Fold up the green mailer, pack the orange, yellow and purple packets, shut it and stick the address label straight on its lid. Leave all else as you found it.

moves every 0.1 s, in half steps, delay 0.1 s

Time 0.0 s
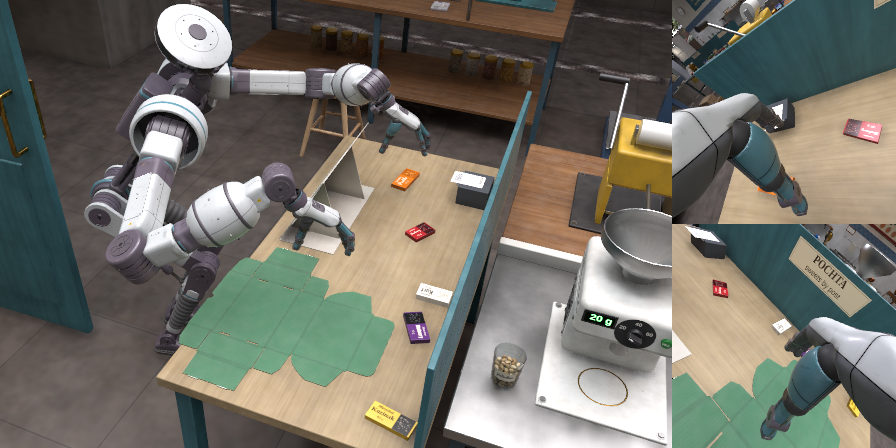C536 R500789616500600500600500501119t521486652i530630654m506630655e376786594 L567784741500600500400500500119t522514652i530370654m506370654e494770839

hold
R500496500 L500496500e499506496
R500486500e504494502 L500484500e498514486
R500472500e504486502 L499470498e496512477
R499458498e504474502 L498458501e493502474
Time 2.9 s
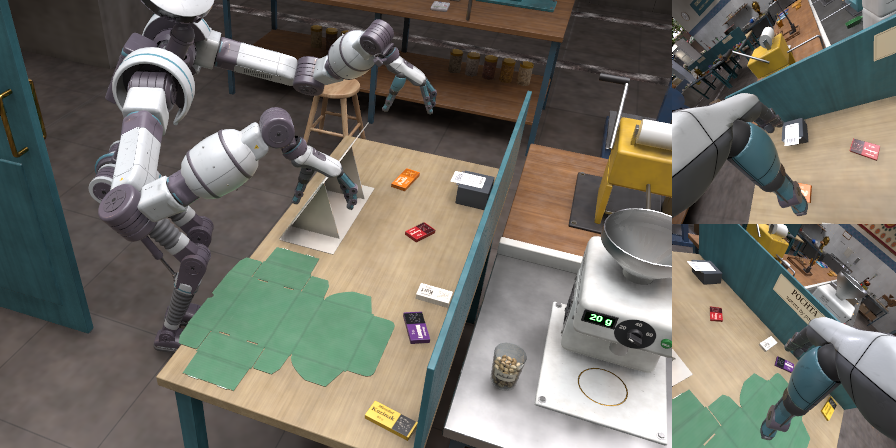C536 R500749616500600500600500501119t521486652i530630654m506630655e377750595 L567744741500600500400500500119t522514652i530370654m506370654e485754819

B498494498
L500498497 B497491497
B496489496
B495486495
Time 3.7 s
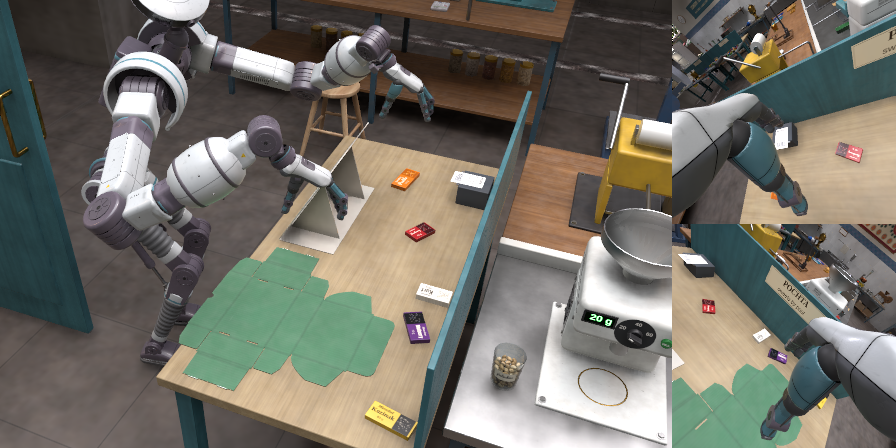C536 R493749603500600500600500499119t521486652i530630654m506630655e370750586 L563744726500600500400500502119t522514652i530370654m506370654e483754807

B491475491
B490473490
B489471489
B489469489
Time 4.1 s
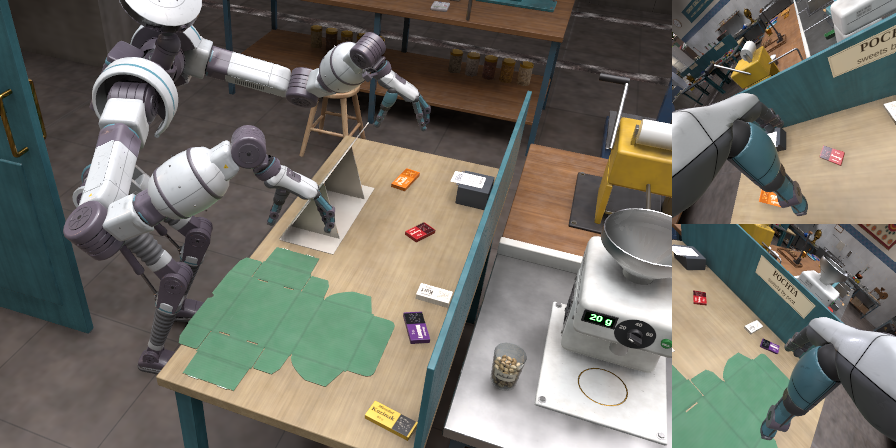C536 R484749586500600500600500496119t521486652i530630654m506630655e359750572 L557744707500600500400500505119t522514652i530370654m506370654e479754790

B488467488
B487466488
B487464487
B487463487
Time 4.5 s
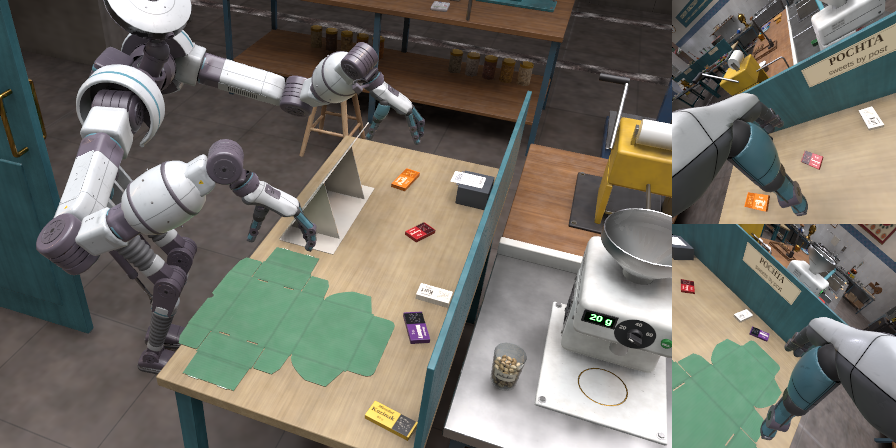C536 R474750570500600500600500493119t521486652i530630654m506630655e351750562 L551744689500600500400500508119t522514652i530370654m506370654e476754776

B486462486
B485461486
B485460485
B485459485
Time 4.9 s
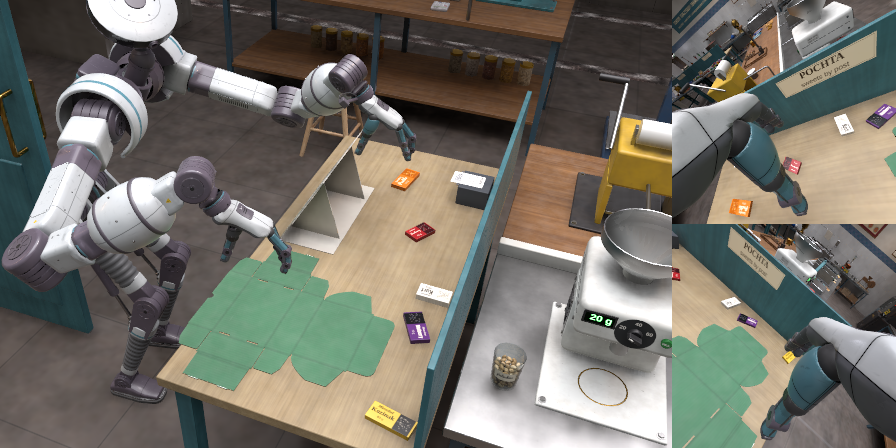C536 R460749550500600500599500489119t521486652i530630654m506630655e337750546 L542744665500600500401500512119t522514652i530370654m506370654e471754755

B484459485
B484458485
B484458485
B484458484
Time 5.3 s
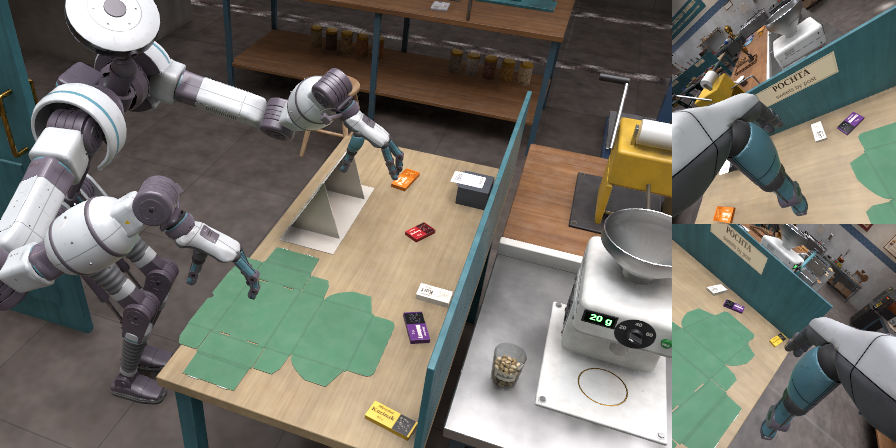C536 R444749528500600500599500484119t521486652i530630654m506630655e321750530 L531744640500600500401500517119t522514652i530370654m506370654e464754733

B484458484
B484457485
B485458485
B485458485
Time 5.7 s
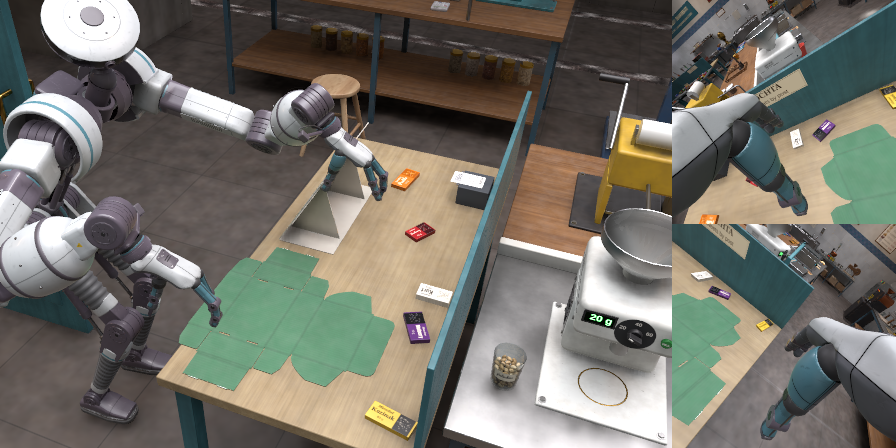C536 R424749504500600500598500479119t521486652i530630654m506630655e300750510 L516744611500600500402500522119t522514652i530370654m506370654e453754705

B485459485
B485460486
B485461486
B485462486
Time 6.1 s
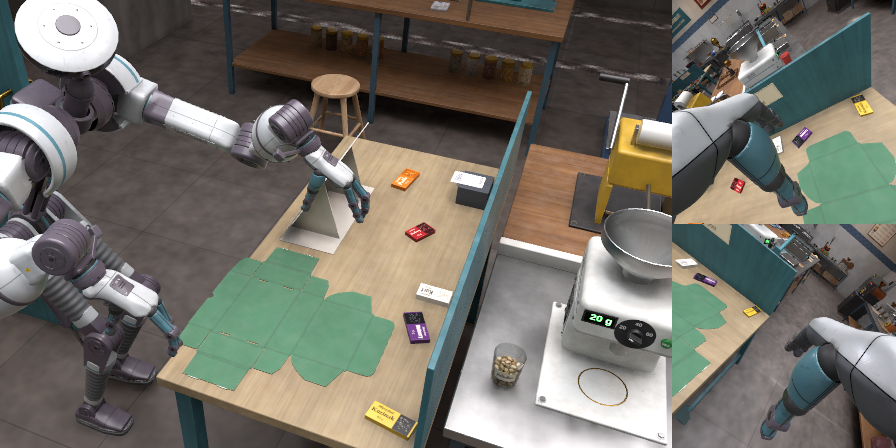C536 R409749487500600500597500476119t521486652i530630654m506630655e287750499 L505744591500600500403500525119t522514652i530370654m506370654e447754689

B486463487
B487464487
B488466487
B488468488
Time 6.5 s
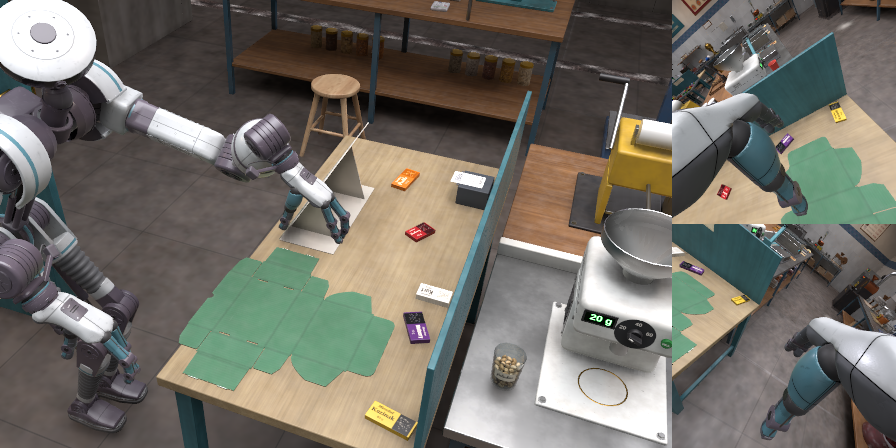C536 R392749470500600500596500472119t521486652i530630654m506630655e271750487 L493744570500600500404500529119t522514652i530370654m506370654e438754670

B488469489
B489471490
B490473490
B491475491
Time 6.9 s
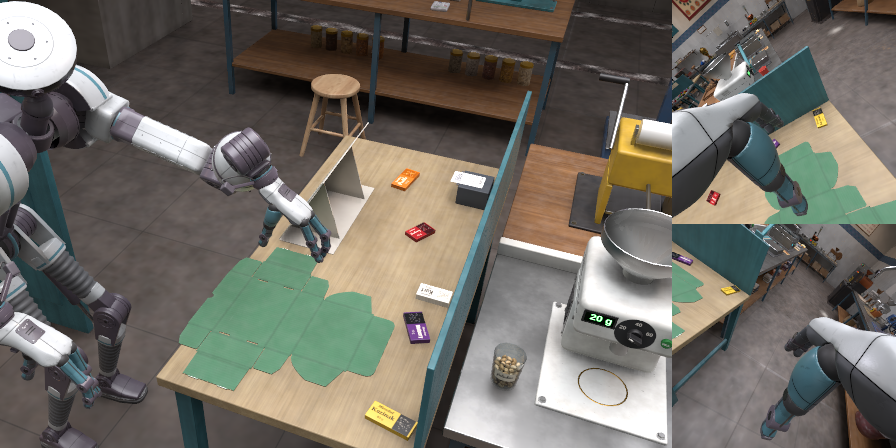C536 R378749456500600500595500469119t521486652i530630654m506630655e257750477 L482744553500600500405500532119t522514652i530370654m506370654e430754655

B492477492
B492479493
B493481493
B494484494
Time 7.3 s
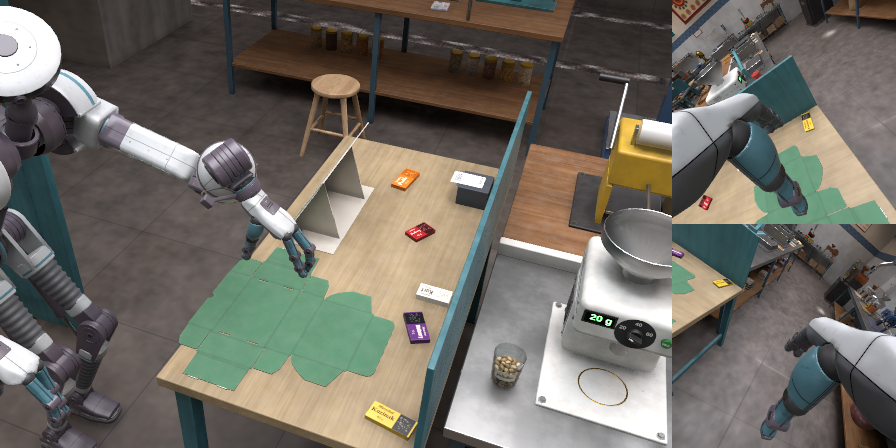C536 R368750446500600500594500467119t521486652i530630654m506630655e246750469 L473744541500600500406500534119t522514652i530370654m506370654e424754643

B495486495
B496489496
B497491497
B498494497
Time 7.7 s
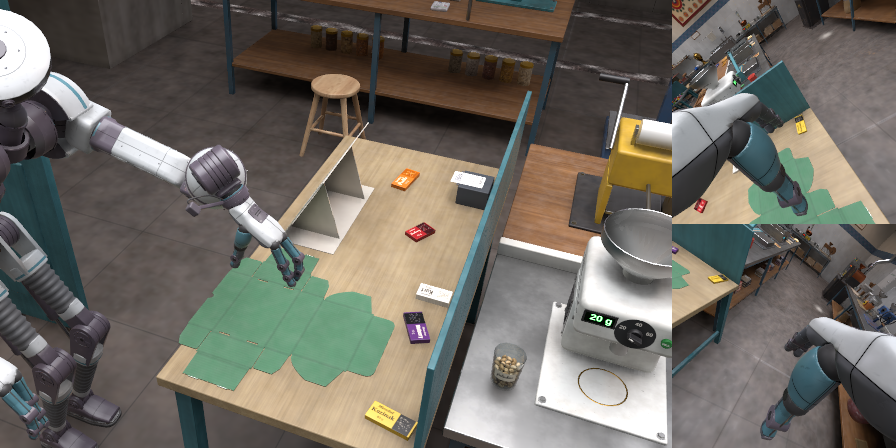C536 R361749441500600500594500466119t521486652i530630654m506630655e240750465 L468744533500600500406500535119t522514652i530370654m506370654e420754636

B499496498
hold
hold
hold
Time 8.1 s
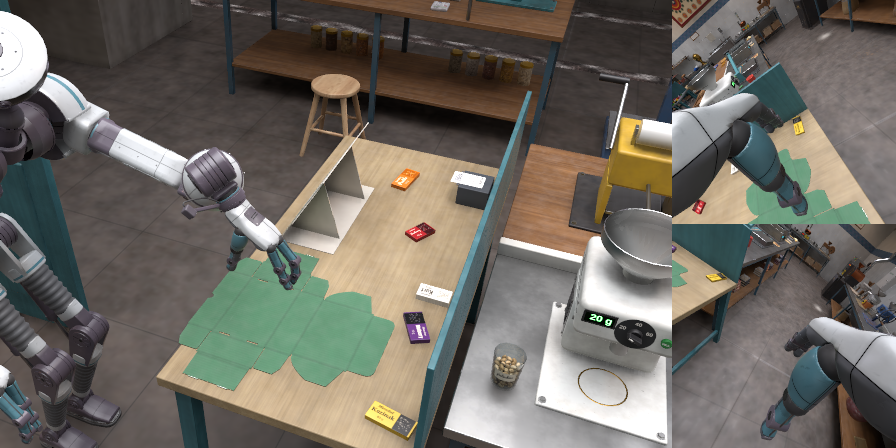C536 R360749439500600500594500465119t521486652i530630654m506630655e237750464 L467744531500600500407500536119t522514652i530370654m506370654e418754634

hold
hold
hold
E504501
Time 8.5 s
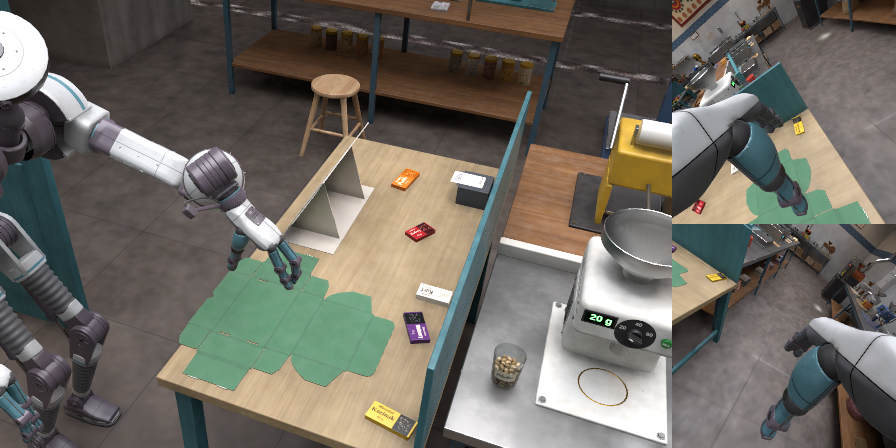C536 R360749439500600500594500465119t521486652i530630654m506630655e238750464 L467744532500600500407500536119t522514652i530370654m506370654e418754634

E523504
E555509
E589514
E615519
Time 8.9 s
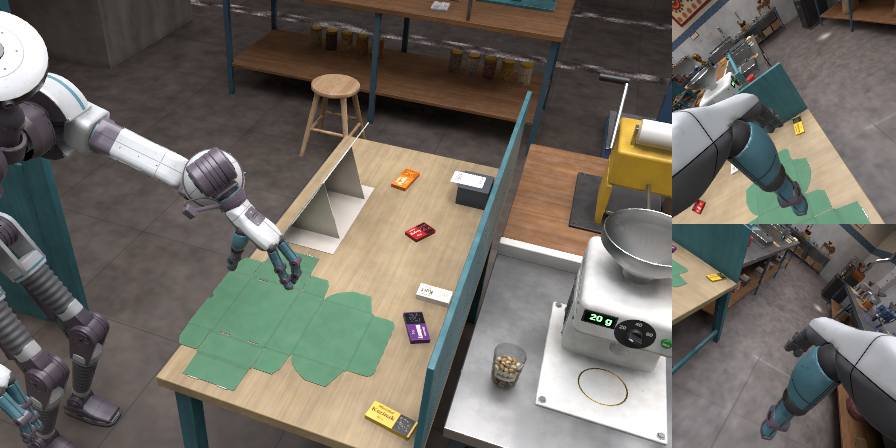C536 R360749439500600500594500465119t521486652i530630654m506630655e238750464 L467744532500600500407500536119t522514652i530370654m506370654e418754634

E623520
E612519
E584514
hold
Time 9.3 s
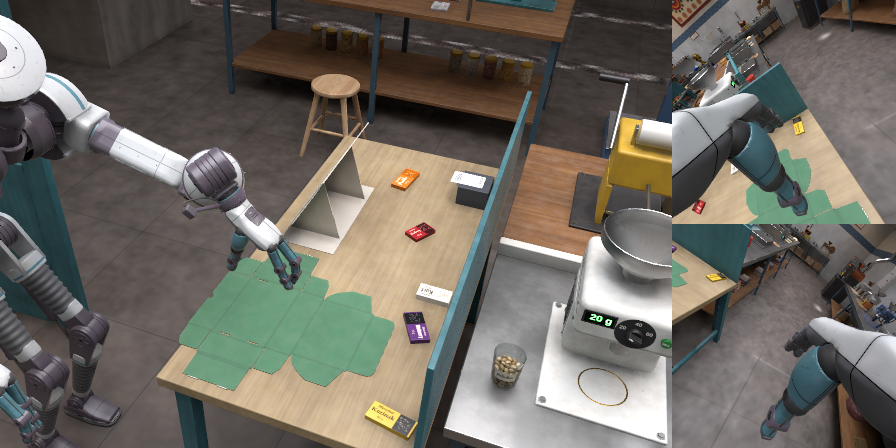C536 R360749439500600500594500465119t521486652i530630654m506630655e237750464 L467744532500600500407500536119t522514652i530370654m506370654e418754634

hold
hold
hold
hold
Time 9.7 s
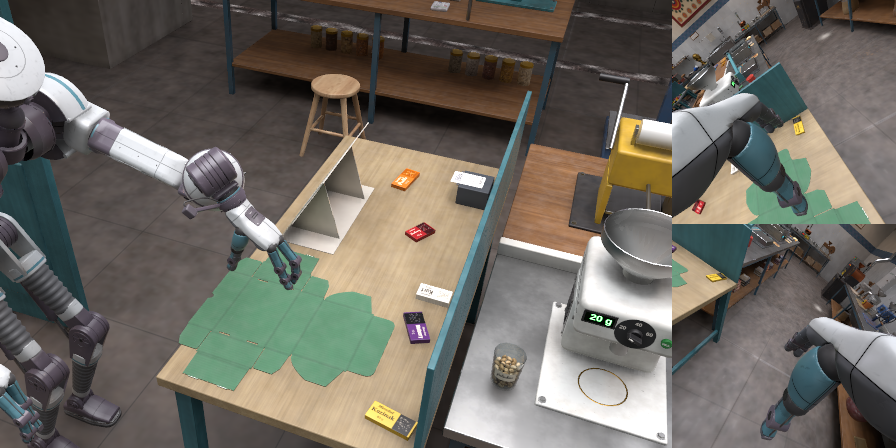C536 R360749439500600500594500465119t521486652i530630654m506630655e238750464 L467744532500600500407500536119t522514652i530370654m506370654e418754634

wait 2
Lt504498501i500498499
Lt538475503i501488495m500491499
Lt568438489i504470484m500478495
Lt567406464i506463475m500461487
Lt524394444i506468473m501454476
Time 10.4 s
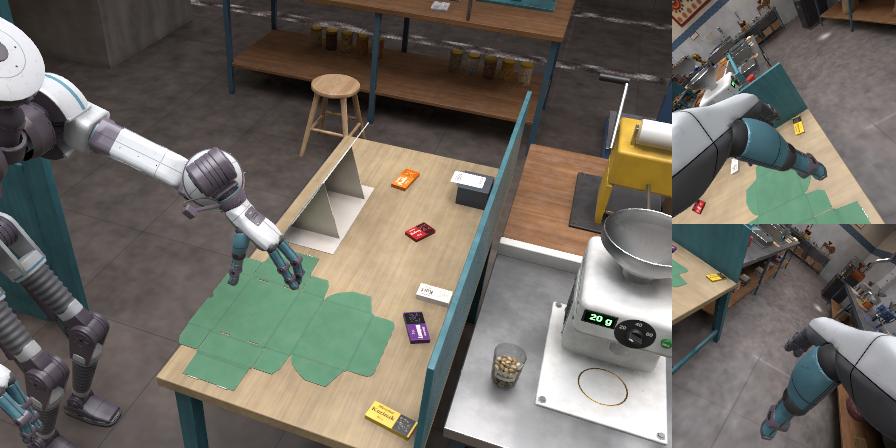C536 R360749439500600500594500465119t521486652i530630654m506630655e238750464 L467744532500600500407500536102t579473649i532349643m506353652e418754634

Lt482417451m501473484
Li502491490m500487489
Lt485485491m500492492
Lt492495498
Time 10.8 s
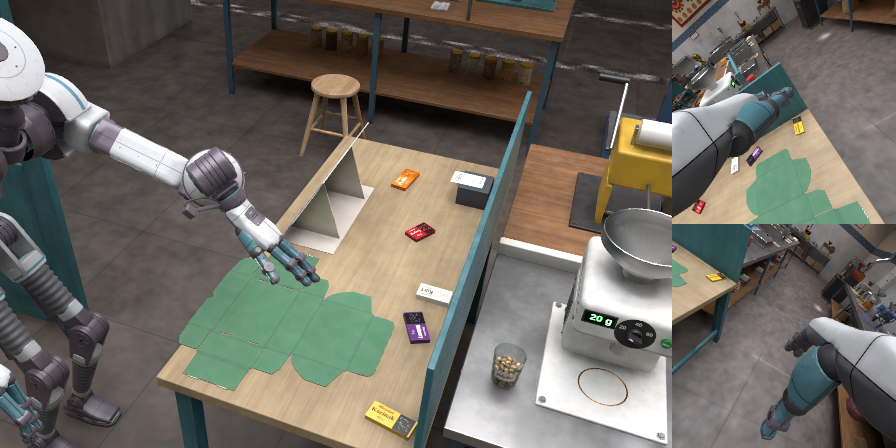C536 R360749439500600500594500465119t521486652i530630654m506630655e238750464 L467744532500600500407500536035t578375593i537323620m506316631e418754634

Rt504502501i500503499 Lt498499500
Rt538525503i501512495m500509499
Rt569562489i504530484m500522495 Lt500500499
Rt567594464i506538474m500540486 Lt500500499
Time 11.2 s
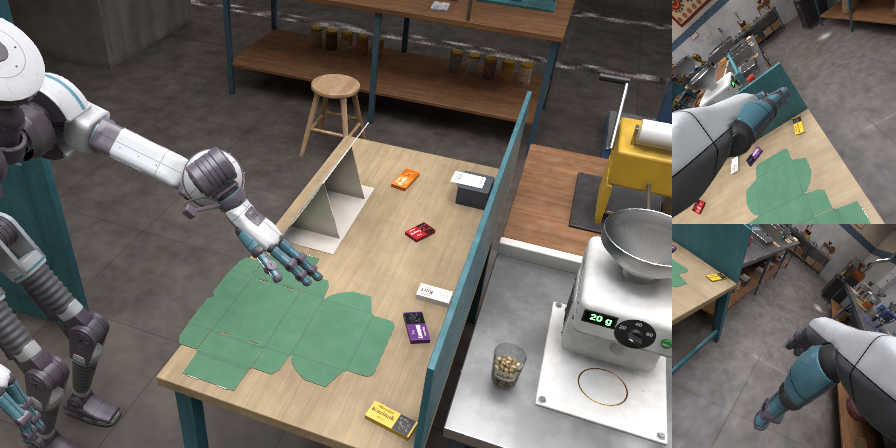C536 R360749439500600500594500465117t547500655i531638650m506636654e237750464 L467744532500600500407500536037t575373592i538323619m506310626e418754634

Rt524606444i506532473m501546475 Lt498499500
Rt483583451i504518482m501533478 Lt498499500
Rt471545473m500516486
Ri501503497m500506494
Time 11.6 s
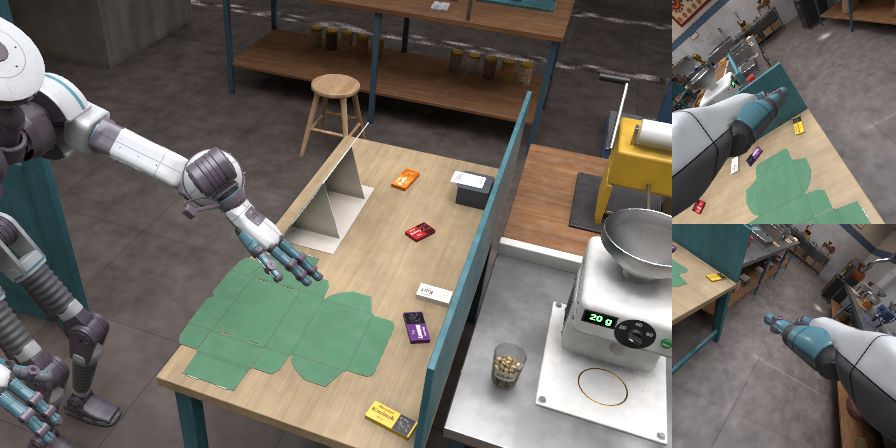C536 R360749439500600500594500465042t587619596i537675621m506686629e237750464 L467744532500600500407500536036t573372592i538323619m506310626e418754634

Rt491505499
R504508511t497502499m500501499 L498508511e506500517
R510526532501500502500 L496524534501500502500e518500553
R519542557502500506500t499500501 L493542560501500504500e528500590
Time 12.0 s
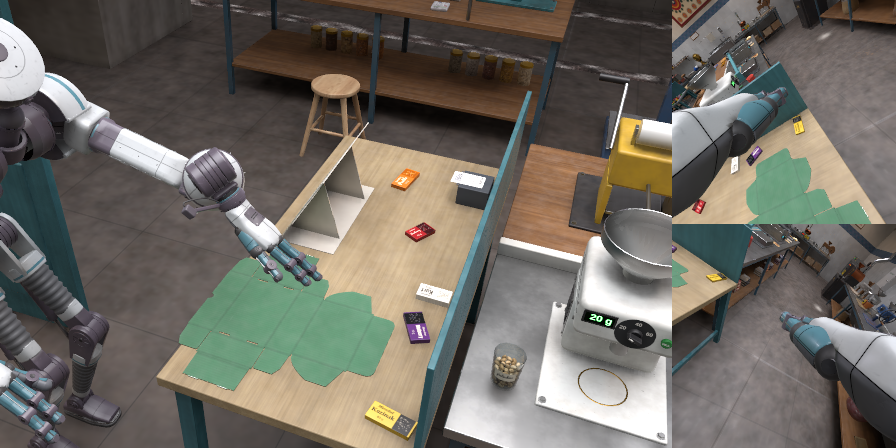C536 R360751441500600500594500465035t573628592i538677620m506690625e237751464 L467745533500600500407500536035t573372592i538323619m506310626e419754635

R527548577503500507500t499500500 L493554582502500506500e529498615
R532548590503500507500t499500500 L490560592501500508500e520514614
R536546595502500506500t500500499 L491562593501500508500e506534600
R533538582502500506500 L489556579501500508500
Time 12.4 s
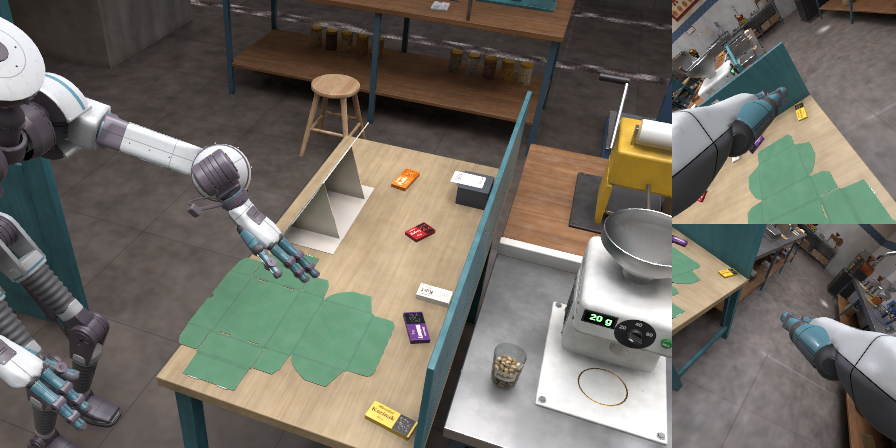C536 R366761457495600502594505465035t572628592i538677620m506690626e238748463 L465756549497600501407497536035t573372592i538323619m506310626e424754656

R525522555501500504500 L493536554502500506500
R517512534503500503500e503440490 L494524534
R512510525 L497518525
R511510524503500501500 L497518525501500504500
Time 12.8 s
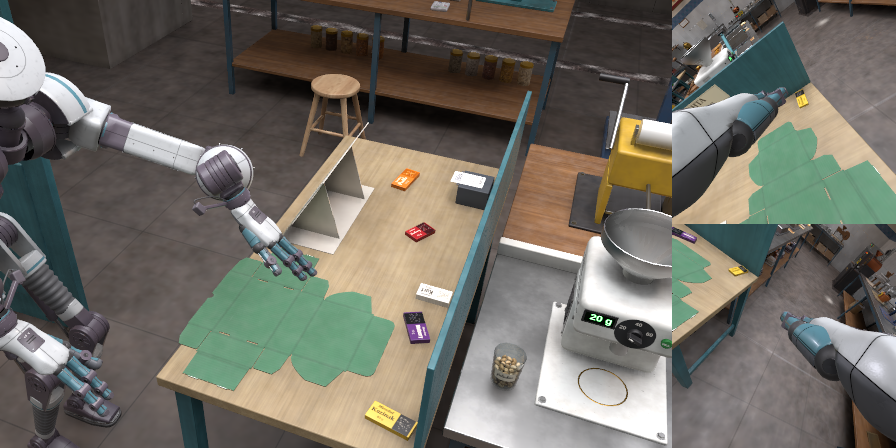C536 R370765468492600502593509465035t572628591i538677620m506690626e239734461 L463763560494600502407494536035t573372592i538323619m506310626e423761668

R512510525503500503500 L497520527
R514508527 L497518527
R521520539502502506500 L495528538501500504500
R532534556504502509500 L492542559
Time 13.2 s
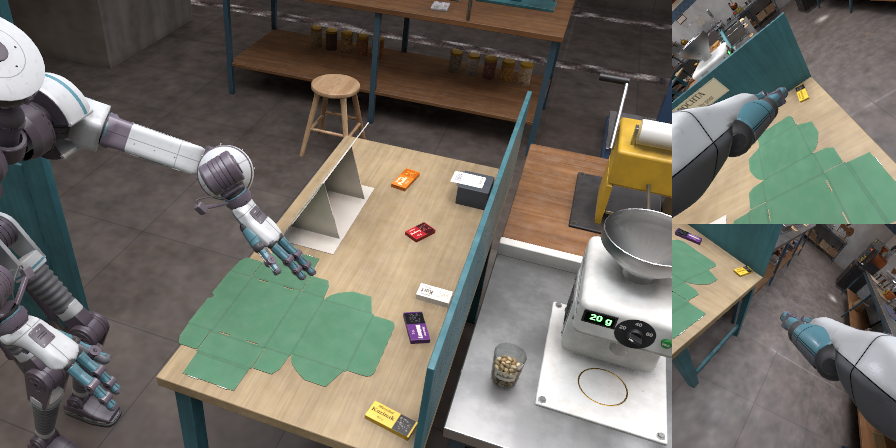C536 R373767474490599504593511465035t572628591i538677620m506690626e243737460 L462767565493600503407492536035t573372592i538323619m506310626e422764673

R543542574504500511500 L492554576502500506500
R548548582504498509500 L491558585502500506500e479532585
R550552586501500508500 L491560589503500507500e476528588
R548554587500500506500 L487560590503500507500e470528590
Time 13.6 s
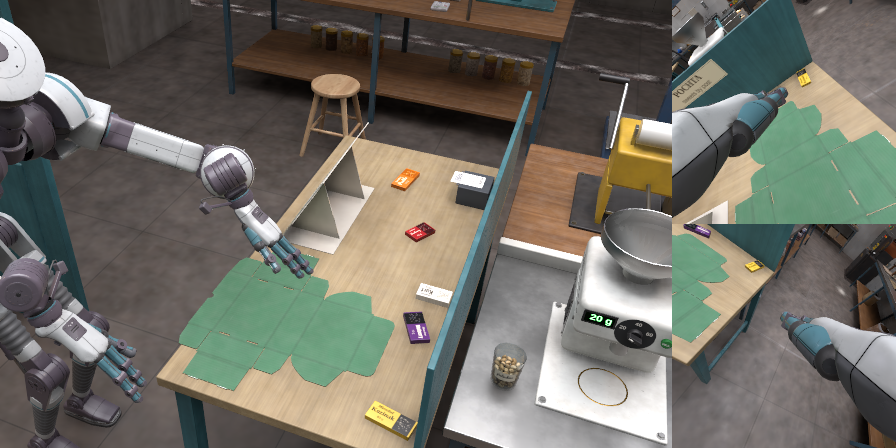C536 R383778491483598507592518465035t572628591i538677620m506690626e265760461 L460780584489599504407488536035t573372592i538323619m506310626e417772692

R547550585501500504500 L487562590503500507500e466528590
R546548587501500504500 L489562590502498506500e463524589
R547546589501500504500 L488562588503500507500e461520588
R549544588 L488560588503500507500e458514587
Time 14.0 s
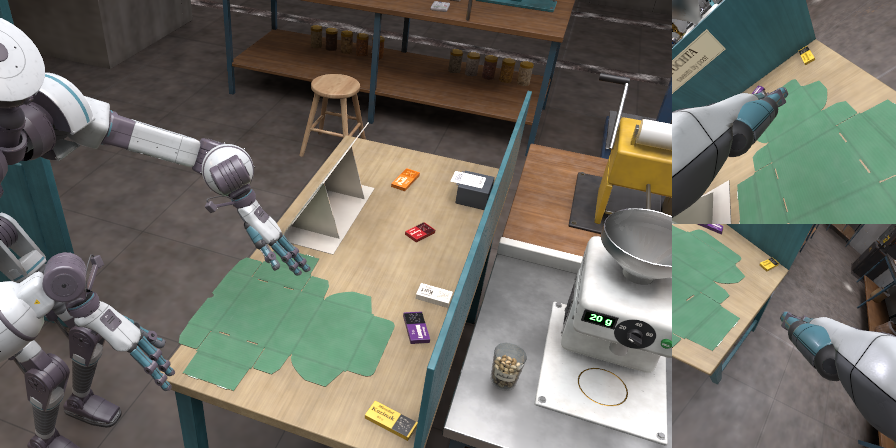C536 R391786507481598508591521465035t572628591i538677620m506690626e279770465 L458791600485599506408484535035t573372592i538323619m506310626e412777707

R549544589501498502500 L489562590503500507500e456510587
R547546589 L487562590502500506500e452508589
R547542589501500502500 L489562590502500506500e451502585
R547542589 L488562588502500506500e450496583
